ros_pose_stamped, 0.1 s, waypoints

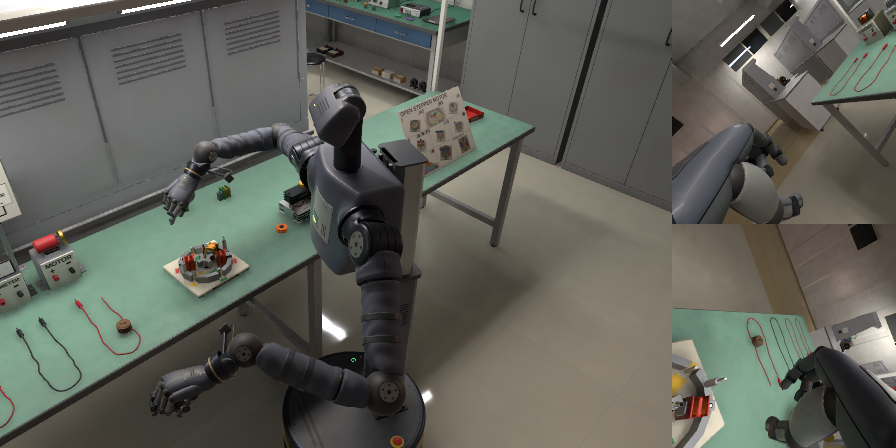R 475 -354 1002, 37 -14 -92, 61 78 13, 22, tips 15 21 124, 15 73 126, 6 43 74, -10 40 66, -22 39 59. L 600 328 973, 46 9 -88, -89 9 -45, 23, tips 15 -20 124, 15 -73 125, 6 -43 74, -10 -40 66, -22 -39 59. Base. Camera 533 1122 1997, -30 -75 -59, -93 37 1
right_pose: {position: {x: 0.4746, y: -0.3542, z: 1.0024}, orientation: {x: 0.329, y: 0.922, z: -0.002, w: 0.203}}
right_gripper: {position: 0.0222}
right_thumb: {thumb_x: 0.0148, thumb_y: 0.0210, thumb_z: 0.1243}
right_index: {index_x: 0.0149, index_y: 0.0734, index_z: 0.1256}
right_middle: {middle_x: 0.0058, middle_y: 0.0430, middle_z: 0.0740}
right_ring: {ring_x: -0.0098, ring_y: 0.0399, ring_z: 0.0659}
right_little: {little_x: -0.0215, little_y: 0.0389, little_z: 0.0595}
left_pose: {position: {x: 0.5996, y: 0.3279, z: 0.9727}, orientation: {x: -0.663, y: 0.708, z: -0.127, w: 0.205}}
left_gripper: {position: 0.0227}
left_thumb: {thumb_x: 0.0152, thumb_y: -0.0204, thumb_z: 0.1240}
left_index: {index_x: 0.0147, index_y: -0.0730, index_z: 0.1252}
left_middle: {middle_x: 0.0064, middle_y: -0.0433, middle_z: 0.0741}
left_ring: {ring_x: -0.0099, ring_y: -0.0400, ring_z: 0.0658}
left_little: {little_x: -0.0216, little_y: -0.0392, little_z: 0.0595}
base: {forward: 0.0000, left: 0.0000, turn_left: 0.000}

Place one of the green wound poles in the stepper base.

right_pose: {position: {x: 0.4861, y: -0.4875, z: 0.9640}, orientation: {x: 0.551, y: 0.806, z: 0.006, w: 0.216}}
right_thumb: {thumb_x: 0.0147, thumb_y: 0.0211, thumb_z: 0.1243}
right_index: {index_x: 0.0147, index_y: 0.0736, index_z: 0.1256}
right_middle: {middle_x: 0.0067, middle_y: 0.0432, middle_z: 0.0735}
right_ring: {ring_x: -0.0098, ring_y: 0.0407, ring_z: 0.0655}
right_little: {little_x: -0.0211, little_y: 0.0394, little_z: 0.0591}
left_pose: {position: {x: 0.5999, y: 0.3270, z: 0.9726}, orientation: {x: -0.666, y: 0.707, z: -0.122, w: 0.203}}
left_gripper: {position: 0.0237}
left_thumb: {thumb_x: 0.0145, thumb_y: -0.0197, thumb_z: 0.1240}
left_middle: {middle_x: 0.0063, middle_y: -0.0434, middle_z: 0.0744}
left_ring: {ring_x: -0.0100, ring_y: -0.0399, ring_z: 0.0657}
left_little: {little_x: -0.0209, little_y: -0.0392, little_z: 0.0589}
base: {forward: -0.0001, left: 0.0000, turn_left: 0.000}
